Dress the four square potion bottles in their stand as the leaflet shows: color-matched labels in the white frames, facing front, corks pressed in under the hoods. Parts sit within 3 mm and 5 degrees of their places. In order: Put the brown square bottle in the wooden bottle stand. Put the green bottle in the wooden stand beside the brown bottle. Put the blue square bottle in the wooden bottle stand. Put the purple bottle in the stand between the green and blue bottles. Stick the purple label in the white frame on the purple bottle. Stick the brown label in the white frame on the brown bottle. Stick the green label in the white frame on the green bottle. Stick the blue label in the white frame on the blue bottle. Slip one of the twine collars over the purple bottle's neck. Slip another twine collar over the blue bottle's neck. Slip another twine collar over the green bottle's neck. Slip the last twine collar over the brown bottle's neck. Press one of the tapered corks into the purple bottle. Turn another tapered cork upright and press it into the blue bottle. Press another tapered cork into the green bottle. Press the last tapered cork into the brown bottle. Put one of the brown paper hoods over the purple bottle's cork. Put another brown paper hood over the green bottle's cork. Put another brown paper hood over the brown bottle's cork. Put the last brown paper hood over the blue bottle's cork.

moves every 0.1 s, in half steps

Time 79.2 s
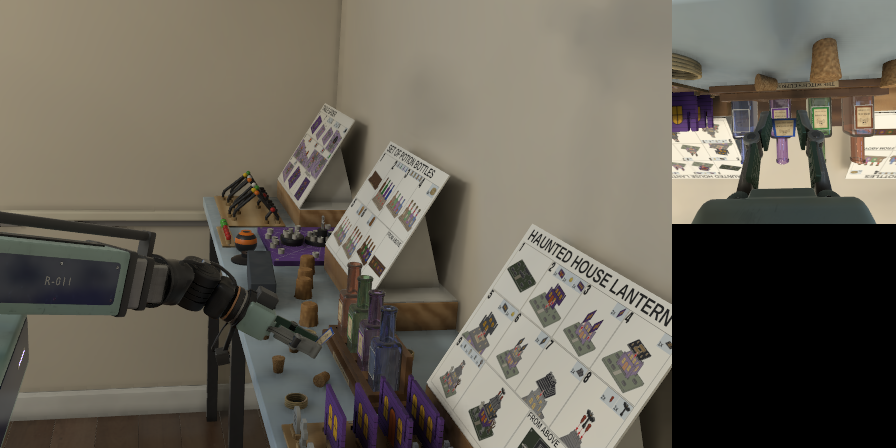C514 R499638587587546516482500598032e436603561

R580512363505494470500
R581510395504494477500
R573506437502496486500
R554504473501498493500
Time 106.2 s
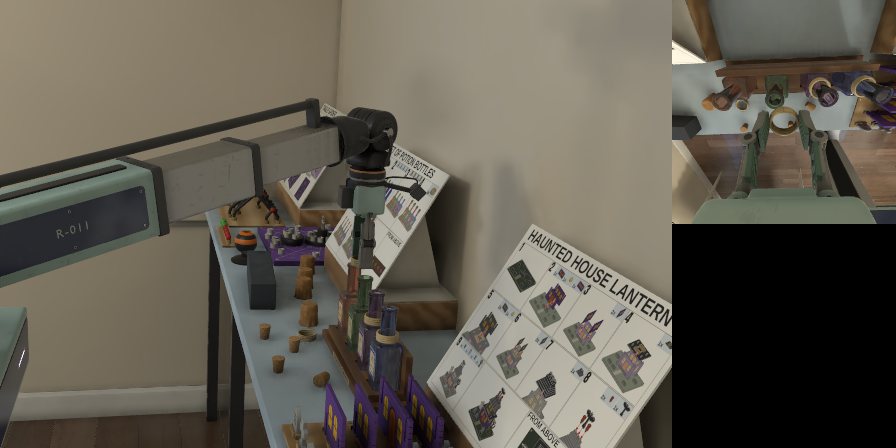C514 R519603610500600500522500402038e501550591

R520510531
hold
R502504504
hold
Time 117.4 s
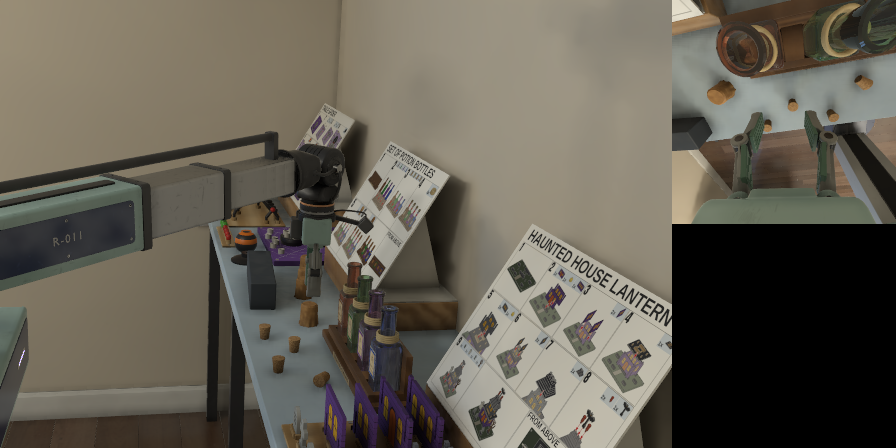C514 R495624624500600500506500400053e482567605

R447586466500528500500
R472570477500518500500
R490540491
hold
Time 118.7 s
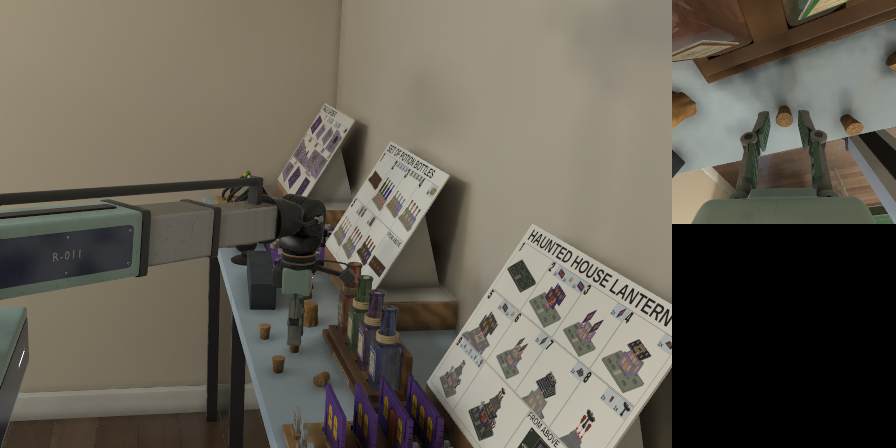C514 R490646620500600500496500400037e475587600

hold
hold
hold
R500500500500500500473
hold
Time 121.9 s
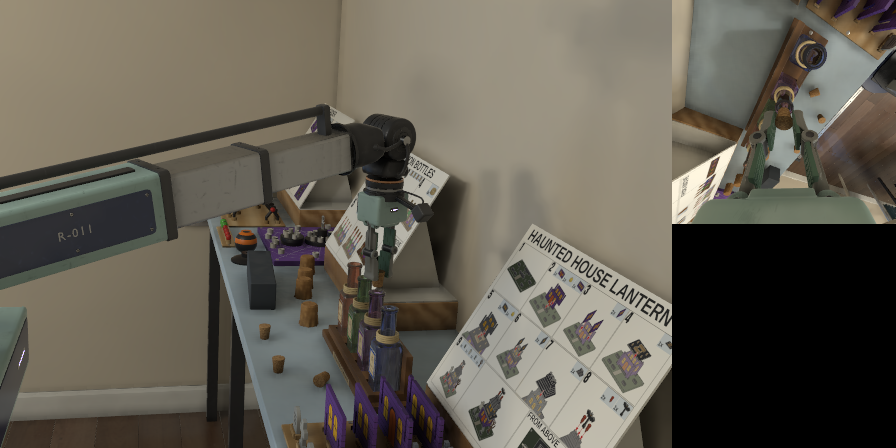C514 R525604593500600500426500432021e506550577

R500526500
R500530500
R500530500
R500528500
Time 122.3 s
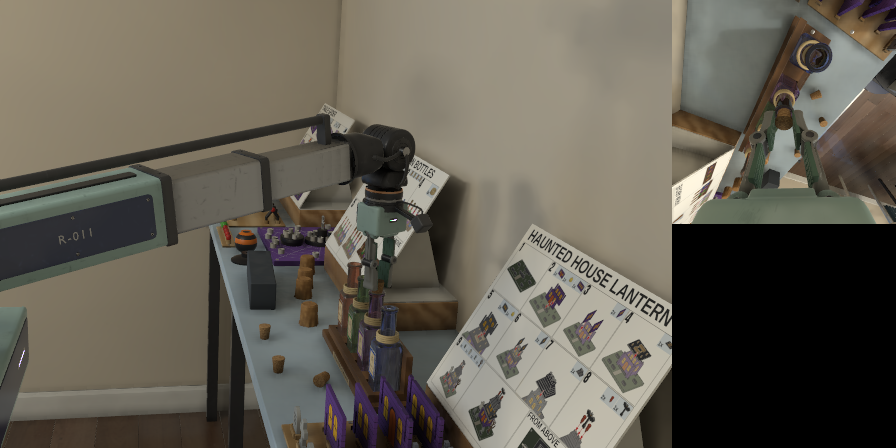C514 R525608593500600500426500432021e506554577

R500524500
R500518500
R500520500
hold
hold
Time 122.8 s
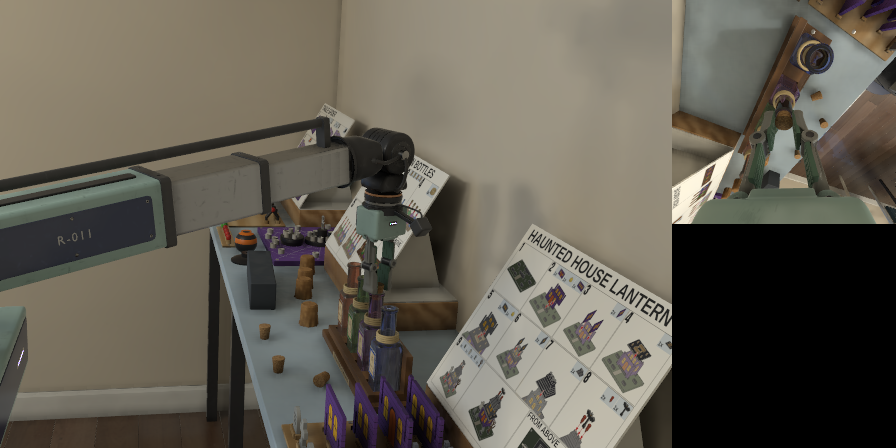C514 R525609593501600501426501432021e506555577

R500508500499500501516
R500502500
R500500500
hold
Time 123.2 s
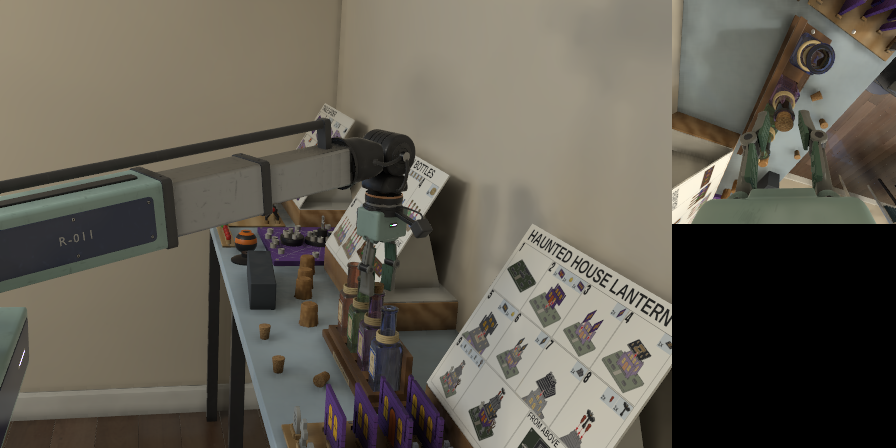C514 R525610593500600500426500432037e506556577

hold
hold
hold
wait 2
R497484500501502501500
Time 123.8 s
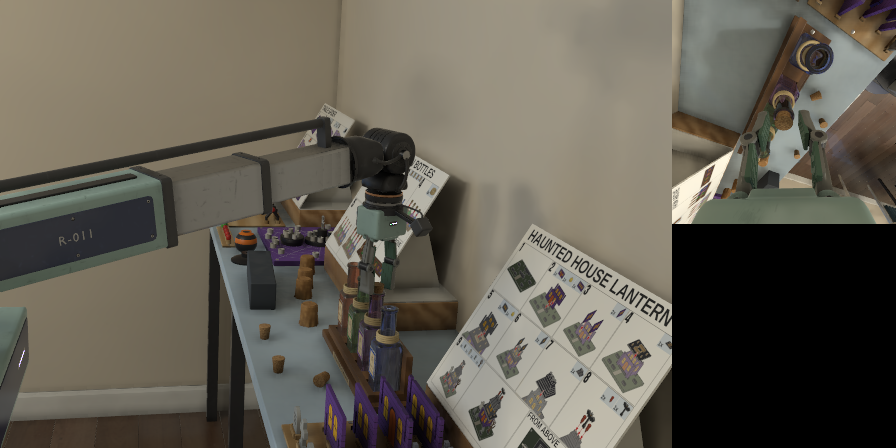C514 R525609593500600500426500432037e506555577

R493468496501508501500
R478456488506522505500
R459460480510540507500
R439480469519562512500
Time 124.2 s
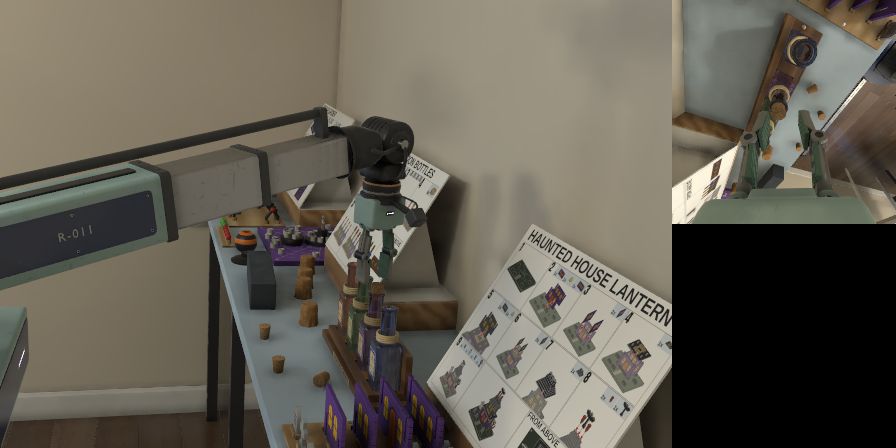C514 R522604592498600503420500440037e504550574

R424508464526580513500
R424546464530590511500
R432576468533592508500
R443600473534590504500
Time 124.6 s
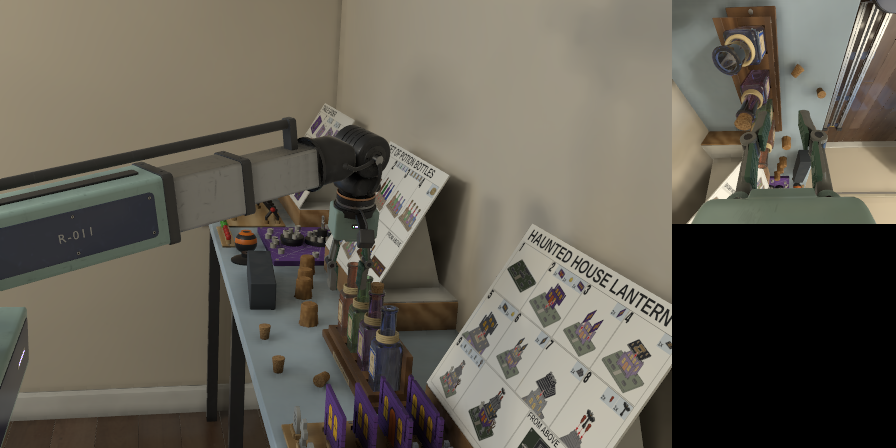C514 R510608586497598520401501483037e492556559

R453614477533588500500
R462624479531582495500
R469624483527572494500
R478604488519554493500
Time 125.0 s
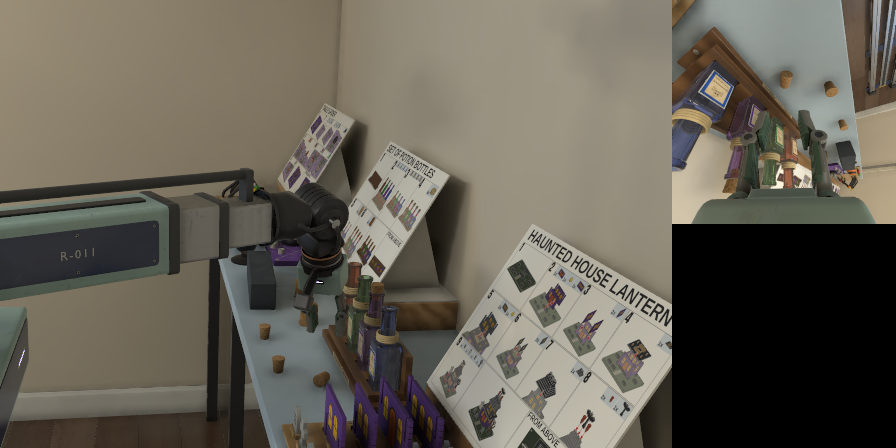C514 R503628582511593535405500531037e477575547

R487578494512534495500
R494544497505518497500
hold
hold
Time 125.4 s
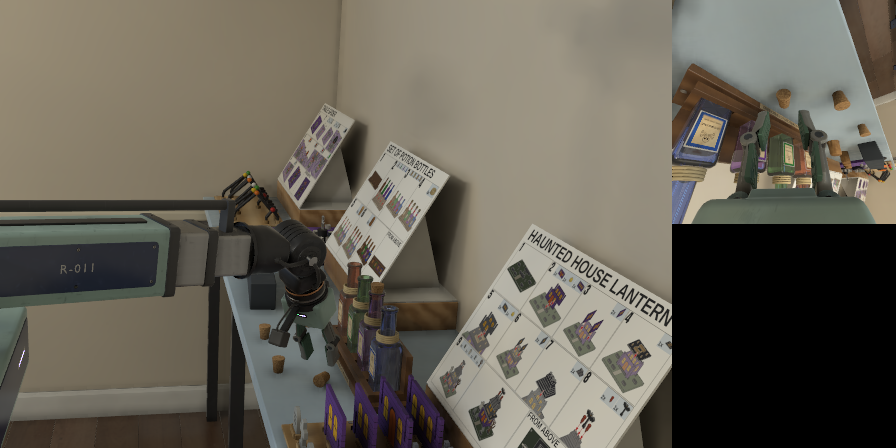C514 R502638582519590538411500545037e471584545

hold
hold
R499512499500498500500
R499528499
R499548499500496500500
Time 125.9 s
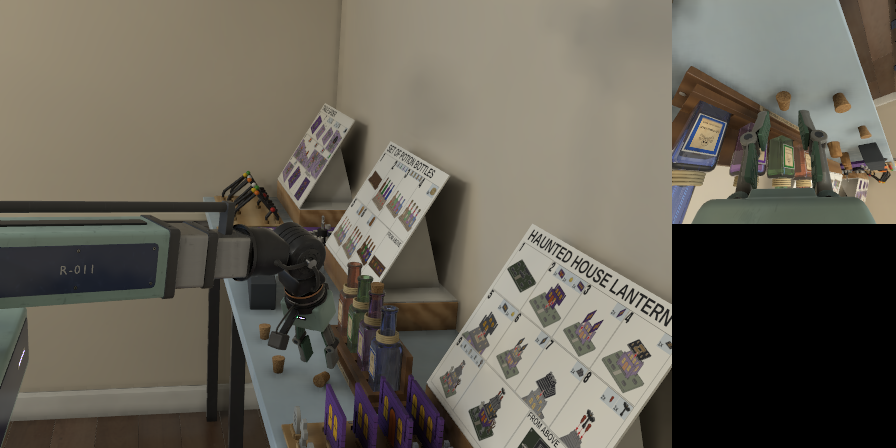C514 R502640581519591538411500545037e471586544

R500560497
R499554499
R499540499500498500500
R500522500
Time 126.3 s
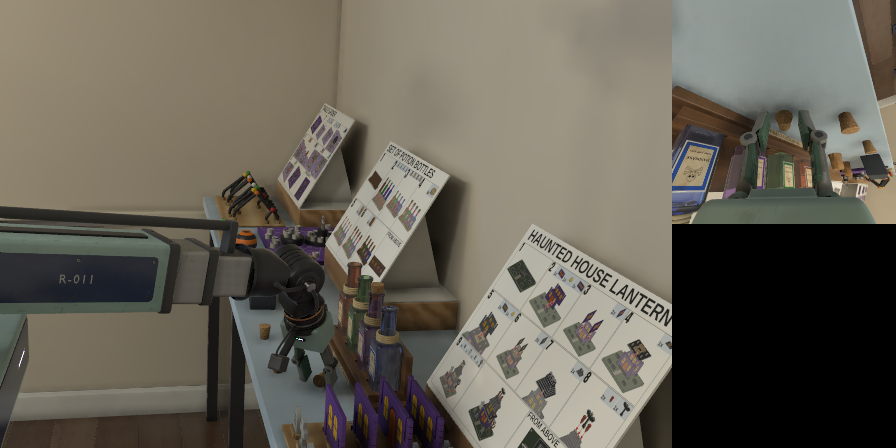C514 R501649581518591538410500544037e471593544

R500510500
hold
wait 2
R500500500500500500473
hold
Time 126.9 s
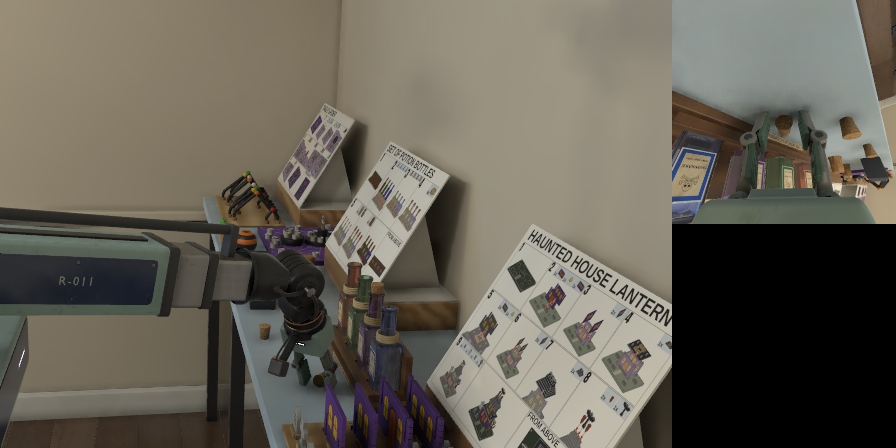C514 R501650581518591538410500543037e472594544

hold
hold
R500500500
hold
R500492500
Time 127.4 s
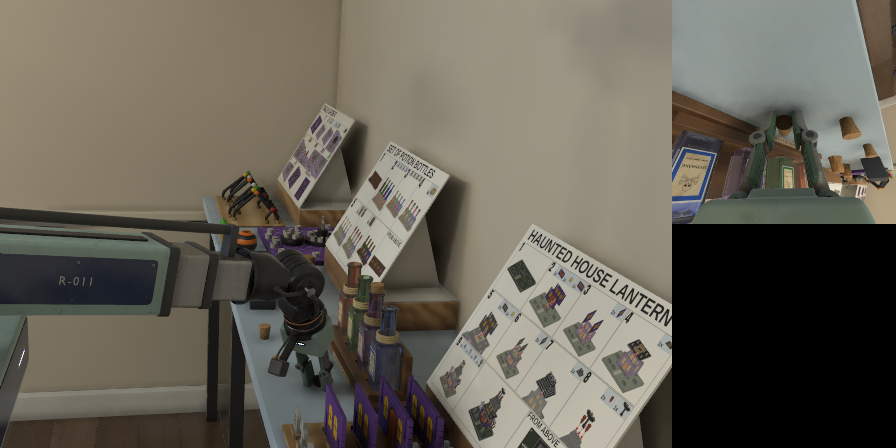C514 R501650581518591538410500543021e472594544

R500476500497498500500
R504450498489488503500
R511422497475470510500
R518408495458452514500
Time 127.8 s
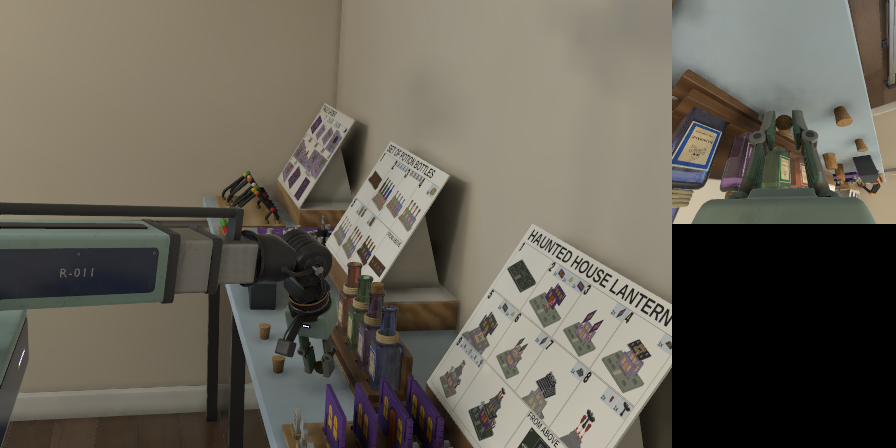C514 R502641581513594533406501535021e474588546

R524404492444438514500
R526408489435430512500
R530414487430428507500
R532418486428426500500
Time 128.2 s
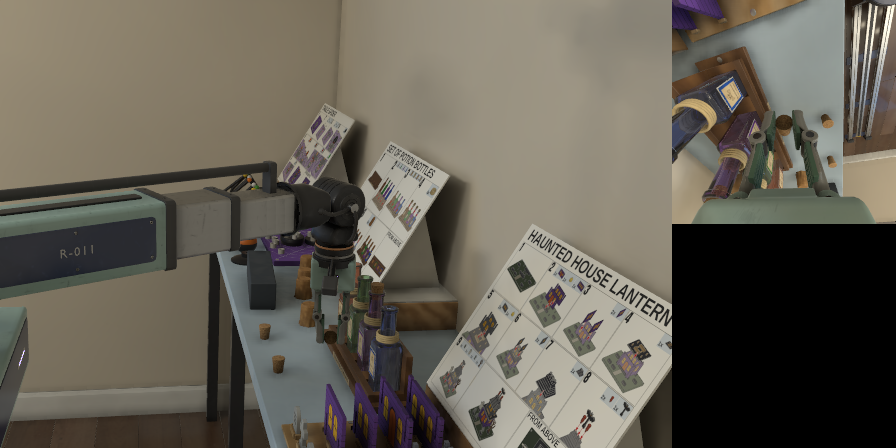C514 R507626579501600500400501496021e486572560

R533422487429426493500
R535424488431424484500
R538426488432424477500
R540428488435424468500
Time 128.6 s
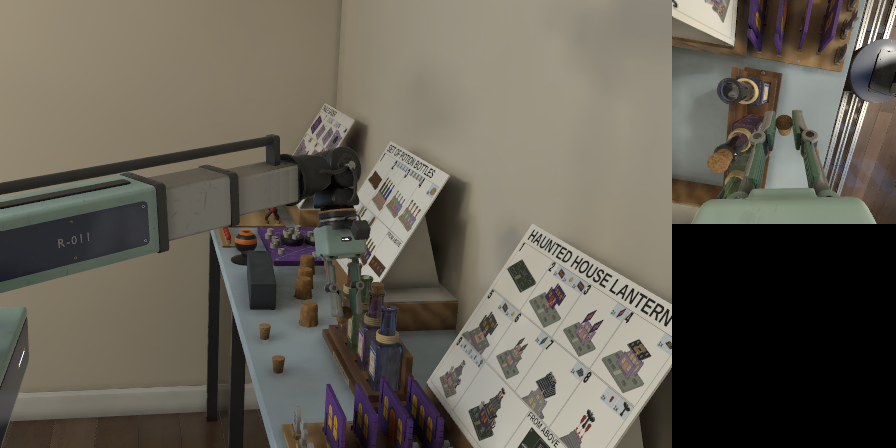C514 R513614577518592466411501454021e486564577

R545430489438426461500
R548434489444424455500
R549438490449424449500
R549450490456426444500
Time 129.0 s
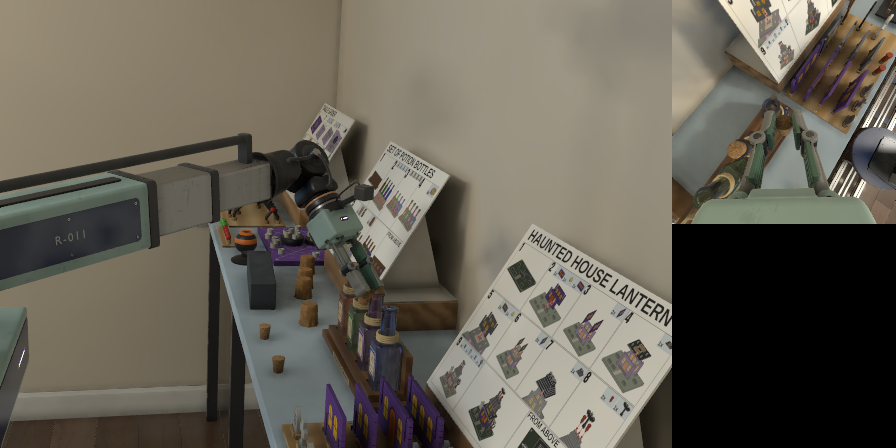C514 R520603575556570456438500421021e474564582

R549464493463428443500
R541486496472440451500
R528508498482456463500
R516520501490472478500
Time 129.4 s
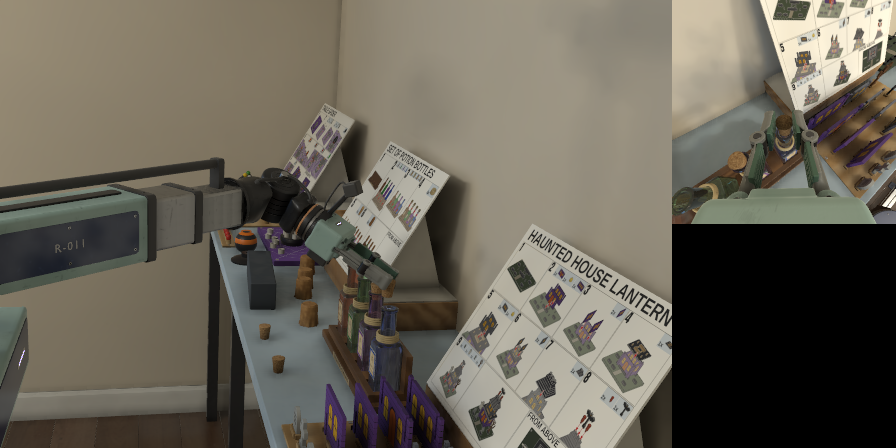C514 R527601574584545470466500406021e464574573

R507518498497486489500
hold
hold
R500502500
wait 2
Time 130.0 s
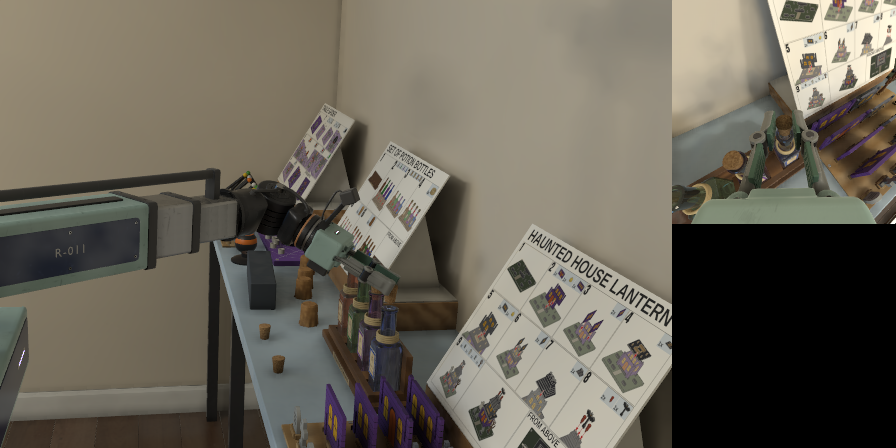C514 R527603574586543473470500405021e462578570

R500504500
R500508500
R500518500
R500526500
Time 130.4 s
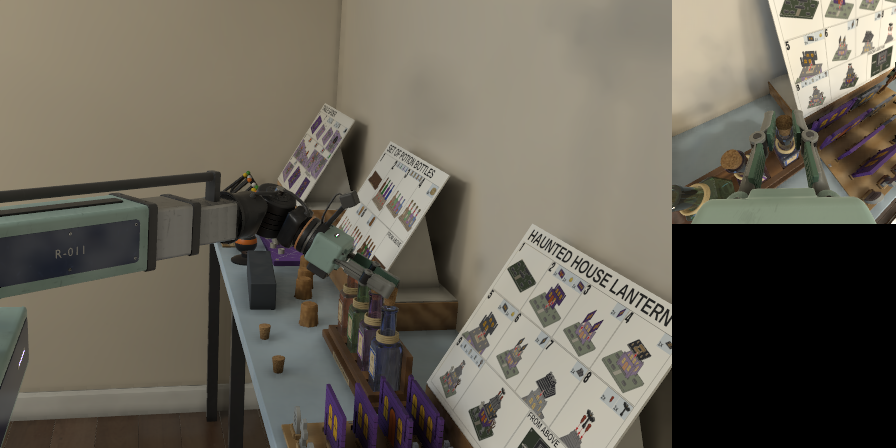C514 R527604574586543473470500405021e462579571

R500530500
R501530501
R500526500
R500524500
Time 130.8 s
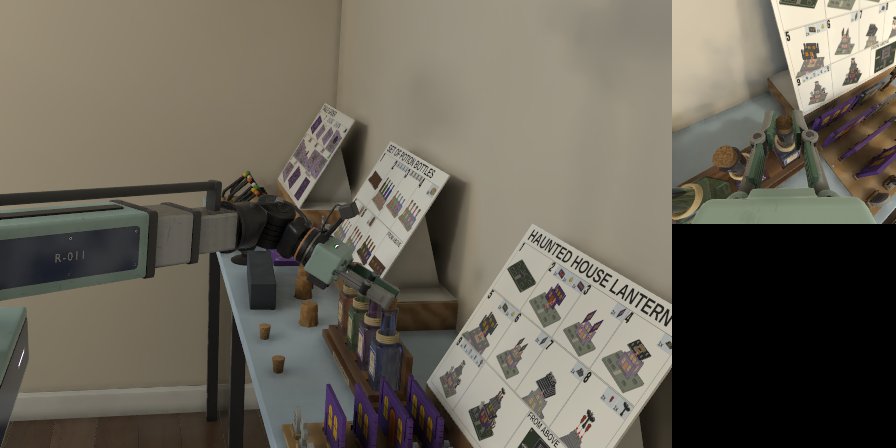C514 R527608574587542473470500405021e462583571

R500520500
R500522500
hold
hold
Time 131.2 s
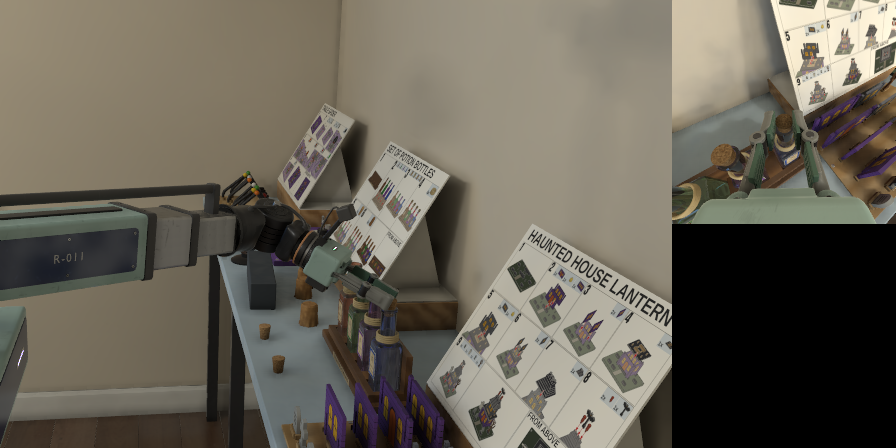C514 R527609574587540473470500405021e462584571

hold
R503508500502500504516
R503500500
hold
hold
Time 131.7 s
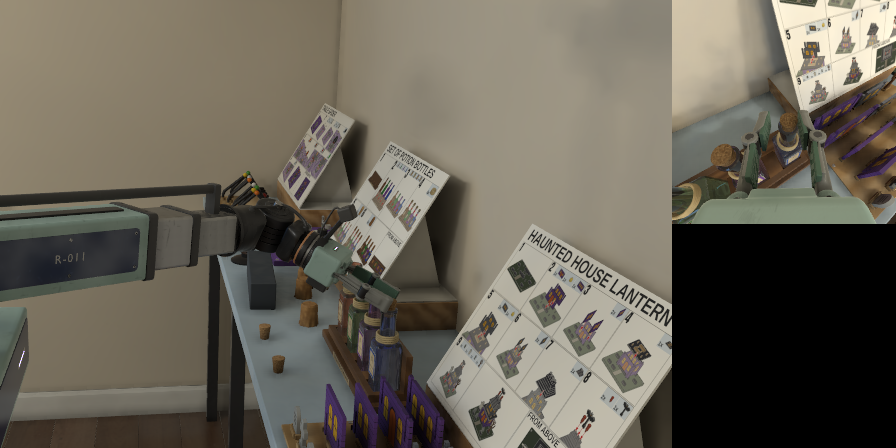C514 R528609574587541473470500405037e462584570

hold
R500498500
hold
hold
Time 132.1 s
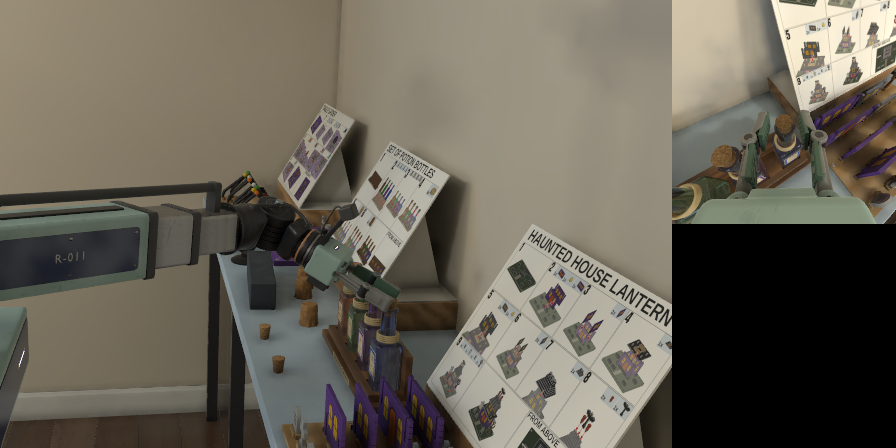C514 R528609574587542473470500405037e462583570

hold
hold
R489490503500500503500
R475480510502498507500
R449484524506490524500
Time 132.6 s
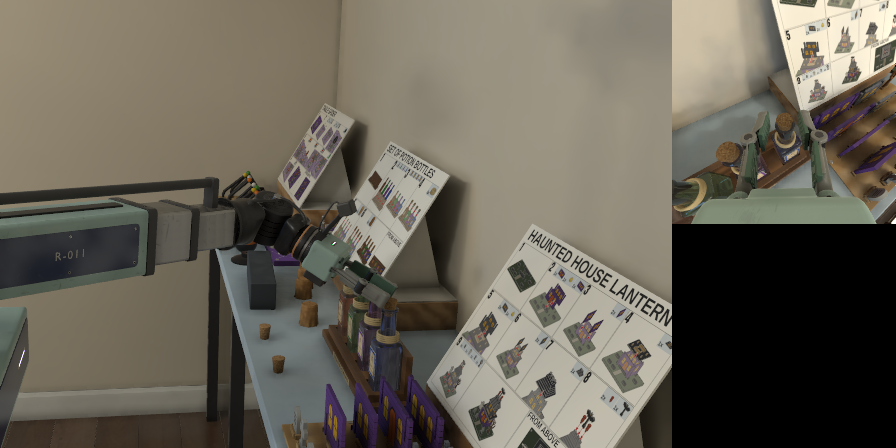C514 R525607575586544474471500404038e461581571

R428498538511480542500
R411522549515472562500
R401540554515466573500
R397556558511462580500
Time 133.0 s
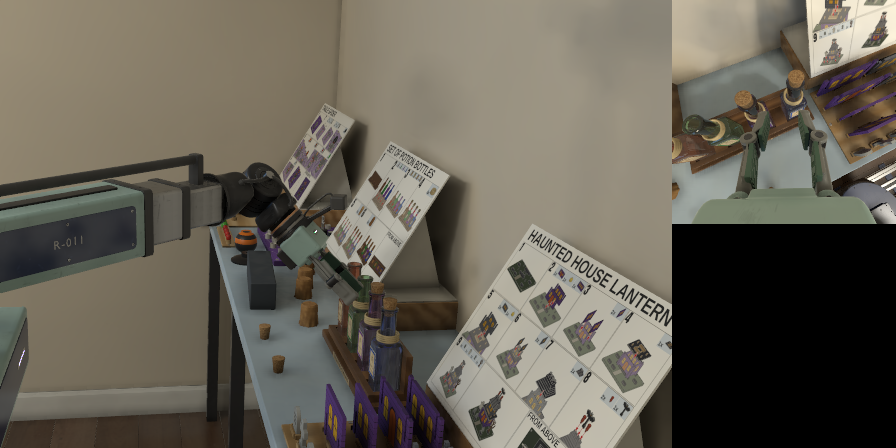C514 R511611582569572489485500401037e456571569

R397564558509460583500
R398572556505462585500
R402576555500462584500
R409582550496464580500
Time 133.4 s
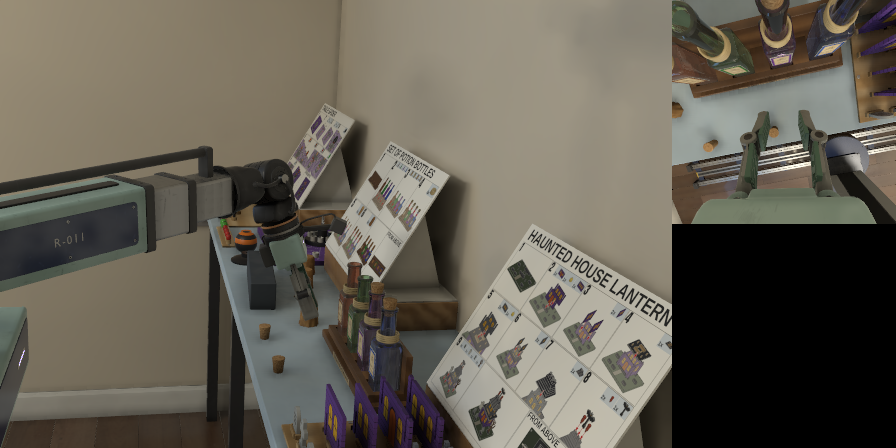C514 R494622591531595502507499400037e460569570

R419586543493468571500
R439578532493476553500
R461562519495484536500
R481538510
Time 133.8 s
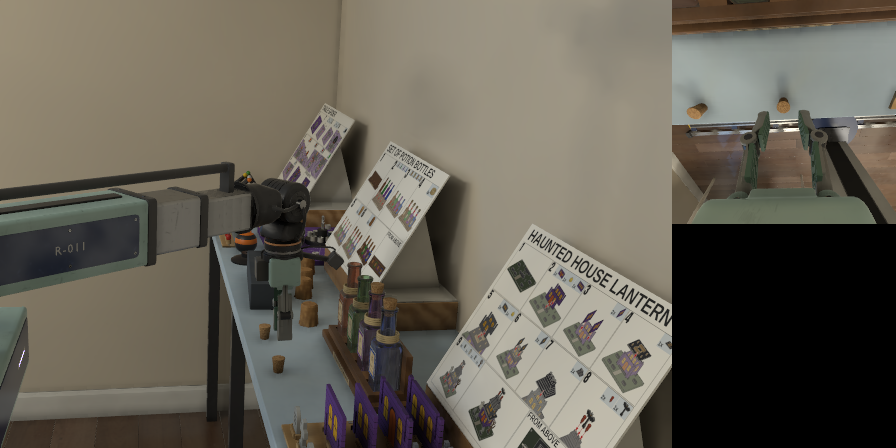C514 R485634596502600500521500402037e467576577

hold
R497506500
hold
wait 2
R500512500
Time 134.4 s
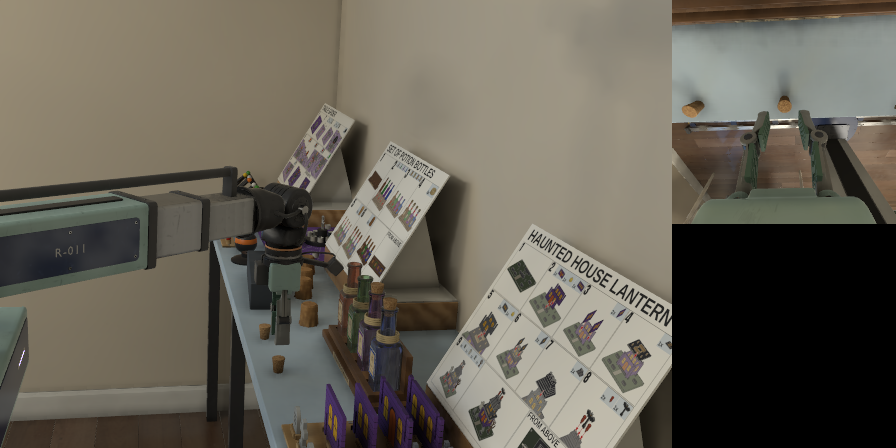C514 R484636597500600500522500402037e468578577

R500526500
R501548499
R501560499
R501554499
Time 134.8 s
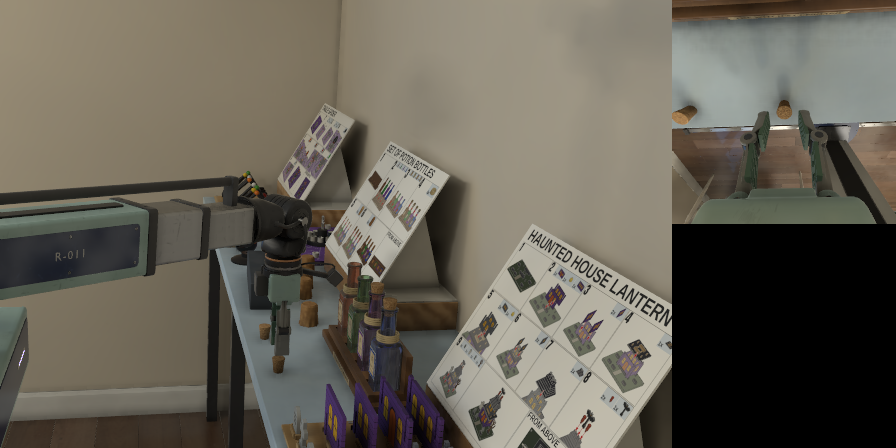C514 R484642596500600500522500402037e468583577

R500540500
R500520500
R500510500
hold
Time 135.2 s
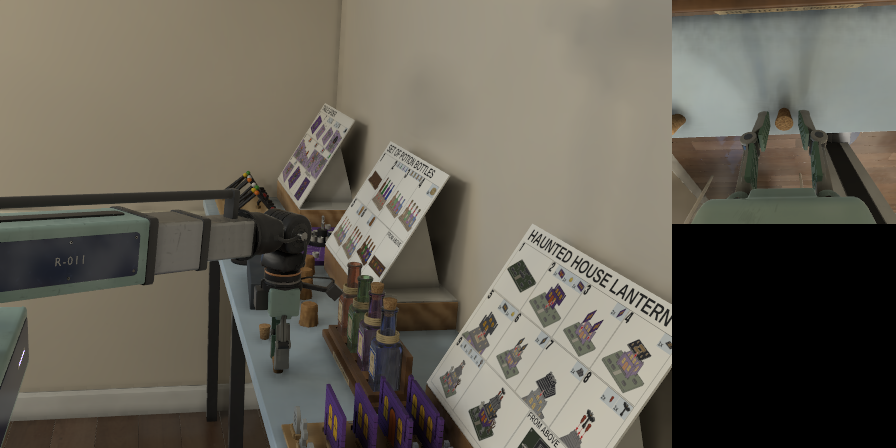C514 R484647596500600500522500402038e468587577

hold
hold
R499500499500500500473
hold
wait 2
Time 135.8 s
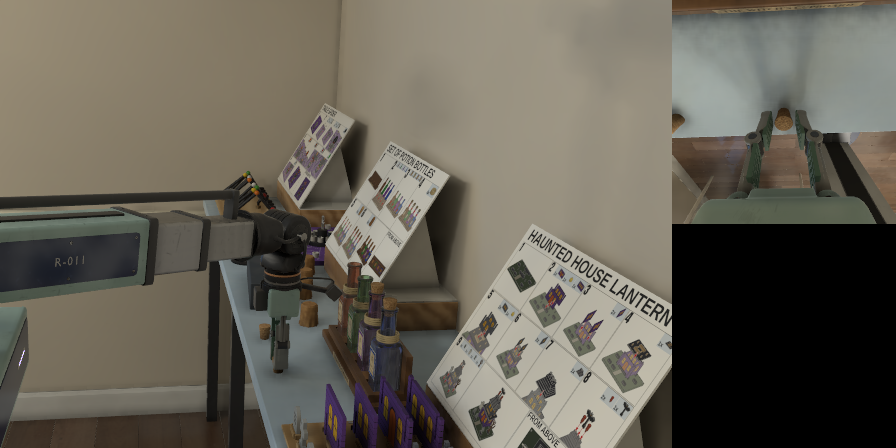C514 R484647596500600500522500402021e468587577

hold
hold
R501490501
R503470503
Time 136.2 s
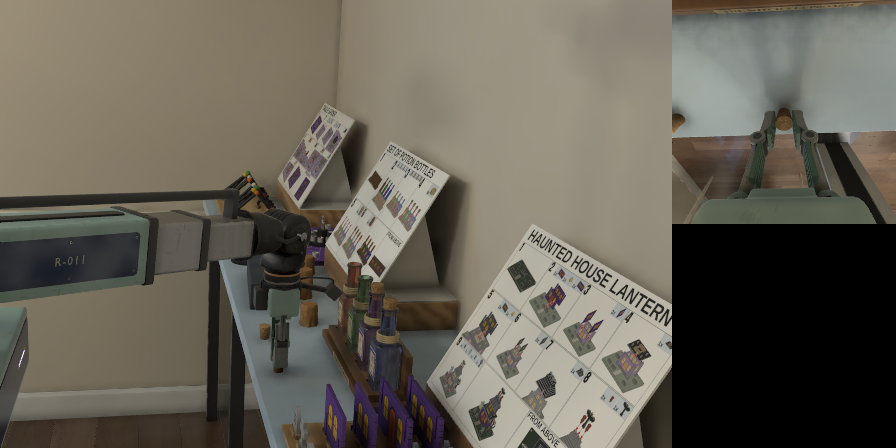C514 R484646596500600500522500402021e468587577

R519436509
R541400518
R565374529
R586362536
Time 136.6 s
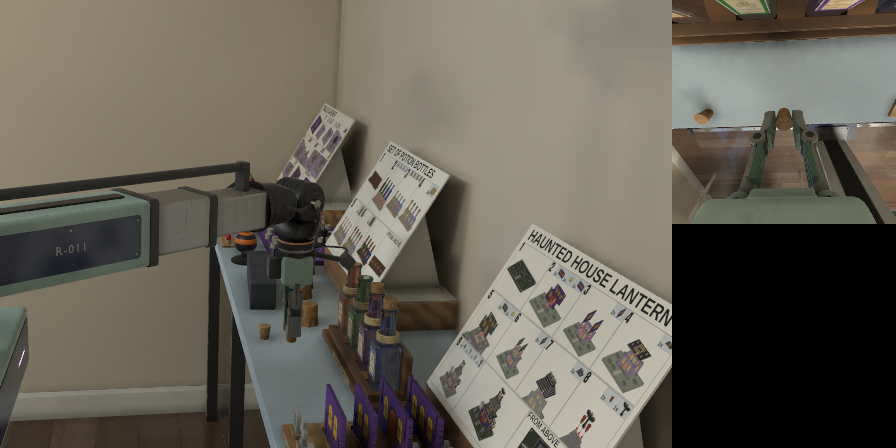C514 R491630599500600500522500402021e473576580

R599362543
R607364545499500501500
R612376549
R615392549500500500500
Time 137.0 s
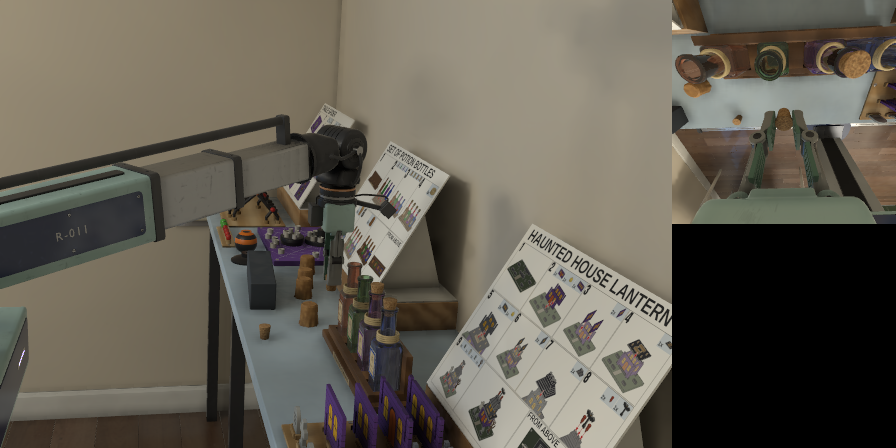C514 R508608607499600500522500402021e489557588

R601426543
R578468533
R549498520
R525510511
